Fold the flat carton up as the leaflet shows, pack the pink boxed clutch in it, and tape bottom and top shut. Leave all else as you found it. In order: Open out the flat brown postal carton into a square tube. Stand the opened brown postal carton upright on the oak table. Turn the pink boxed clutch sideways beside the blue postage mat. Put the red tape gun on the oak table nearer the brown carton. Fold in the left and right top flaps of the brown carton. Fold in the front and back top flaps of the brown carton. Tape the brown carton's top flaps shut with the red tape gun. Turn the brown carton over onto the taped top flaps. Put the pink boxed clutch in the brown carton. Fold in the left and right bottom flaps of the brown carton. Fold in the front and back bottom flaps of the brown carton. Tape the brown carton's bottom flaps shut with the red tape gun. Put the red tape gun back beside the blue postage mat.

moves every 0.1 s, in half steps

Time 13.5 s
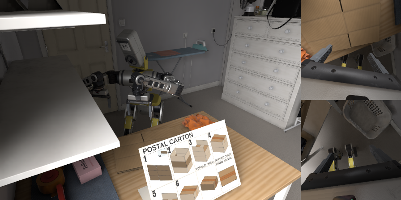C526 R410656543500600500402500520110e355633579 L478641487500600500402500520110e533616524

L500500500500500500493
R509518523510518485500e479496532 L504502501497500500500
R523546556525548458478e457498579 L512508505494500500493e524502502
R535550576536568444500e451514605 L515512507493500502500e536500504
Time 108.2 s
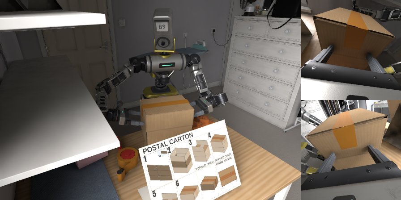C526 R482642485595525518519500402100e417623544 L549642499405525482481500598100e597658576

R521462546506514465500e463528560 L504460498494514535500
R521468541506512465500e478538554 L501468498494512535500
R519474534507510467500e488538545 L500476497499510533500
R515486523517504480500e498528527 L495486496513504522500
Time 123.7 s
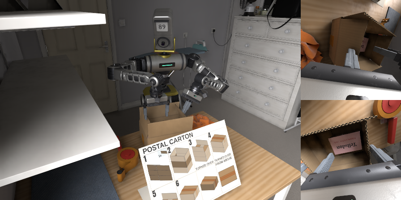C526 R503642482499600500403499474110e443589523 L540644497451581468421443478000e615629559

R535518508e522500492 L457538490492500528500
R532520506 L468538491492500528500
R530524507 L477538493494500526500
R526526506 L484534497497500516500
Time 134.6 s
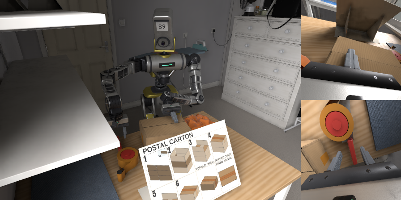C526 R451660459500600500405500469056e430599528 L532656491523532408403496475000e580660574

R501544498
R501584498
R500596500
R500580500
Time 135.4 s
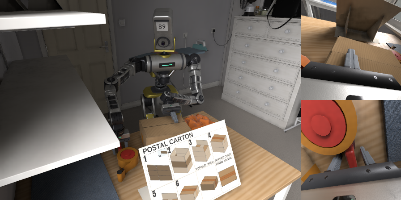C526 R451683459500600500405500469056e435610527 L532656491523532408403496475000e580660574

hold
R500502500
R498500499500500500460
R498500499500500500460
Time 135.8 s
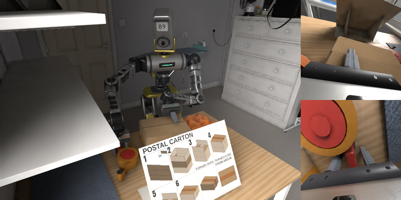C526 R451684459500600500405500469044e435610527 L532656491523532408403496475000e580660574

R500500500500500500460
R500500500500500500479
hold
R500488500
R500472500
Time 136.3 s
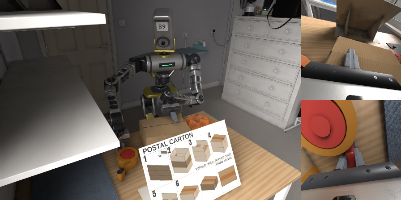C526 R451684459500600500405500469022e435610527 L532656491523532408403496475000e580660574

R501440498e483464504
R501416498
R501418498
R501440498
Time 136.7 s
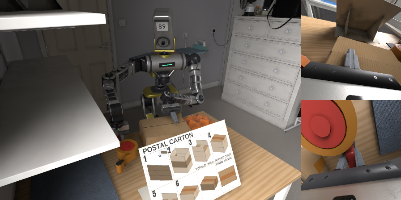C526 R451669459500600500405500469022e432603528 L532656491523532408403496475000e580660574

R500470497
R500488497
hold
hold
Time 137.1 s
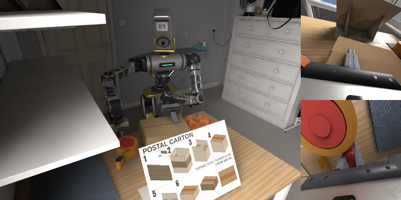C526 R451665459500600501405500469022e431601528 L532656491523532408403496475000e580660574

R487486497481478497500
R471476494463454498500
R465468494456446500500
R471466494456446505500
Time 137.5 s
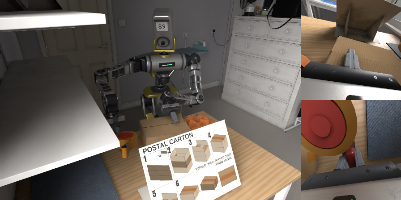C526 R446660458503597476420488442022e419600536 L532656491523532408403496475000e580660574

R475464495456450512500
R476462498455454517500
R473462498455458525500
R470462498458464535500
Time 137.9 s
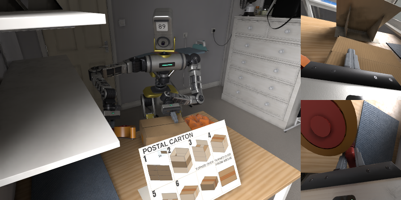C526 R440652458501584447448455428022e407599549 L532656491523532408403496475000e580660574

R469464497458468541500 L502506501
R469462497457468542500
R467462499461470546500
R469462500468472551500
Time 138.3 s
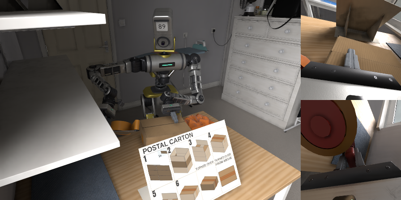C526 R433644457490563423486422439022e401599559 L532656491522532408403496475000e580660574

R476464501468474554500
R483464501468474554500
R493464505469470552500
R502464507472468552500
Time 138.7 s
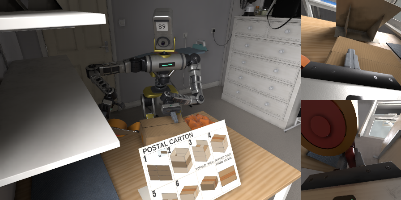C526 R430637458488538408532414460022e398600566 L532656491522532408403496475000e580660574

R515468510473466551500
R529468512472464549500
R540468515469462547500
R548468517468460544500
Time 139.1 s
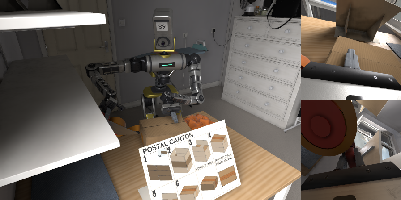C526 R437631461504514401568427492022e396600571 L532656491522532408403496475000e580660574

R551472517469462540500
R548476517473466535500
R534484513482476524500
R519490508488488514500
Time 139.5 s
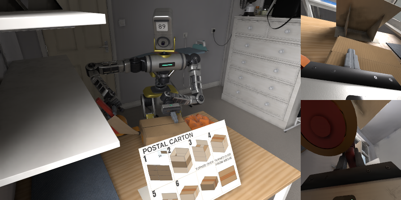C526 R445627464523502403581444518022e395600574 L532656491522532408403496475000e580660574

R509494502493494505500
R504498501499498502500
hold
R500498500500500500500
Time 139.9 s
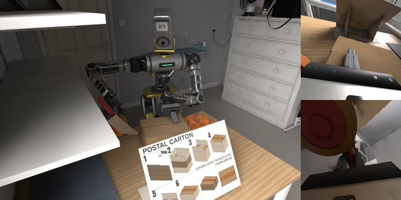C526 R446626465525500403582447521022e395600574 L532656491522532408403496475000e580660574

hold
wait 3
R500496500
hold
hold
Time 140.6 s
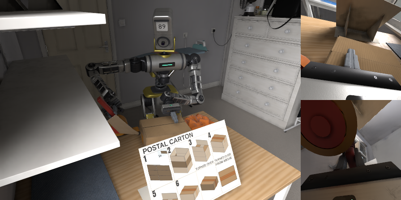C526 R446626465525500403582447521022e395600574 L532656491522532408403496475000e580660574

hold
R511500509500502500500
R521500518500504500500
R528500516
